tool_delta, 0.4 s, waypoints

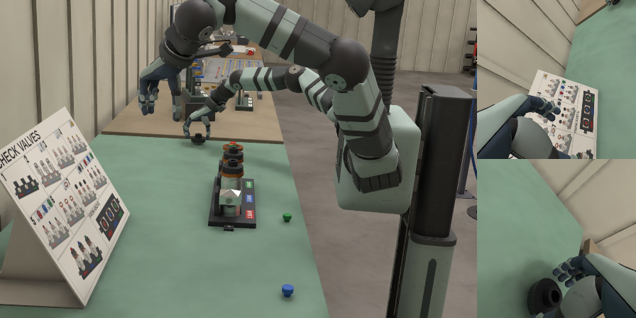R -120 515 1957, 1 100 1, -99 1 12, 61, tips 13 3 104, 18 76 106, 4 76 105, -11 77 102. L -134 232 1046, 1 100 -1, 76 -1 -65, 66, tips 13 0 105, 20 -79 106, 5 -78 106, -8 -34 55. Base. Camera 547, 2 29 96, 100 -5 0

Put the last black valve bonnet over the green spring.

R499499506500500500500t500500500i500500500m500500500r500499500 L500501500500500500499t500500500i500500500m500500500r500500500 B500500500
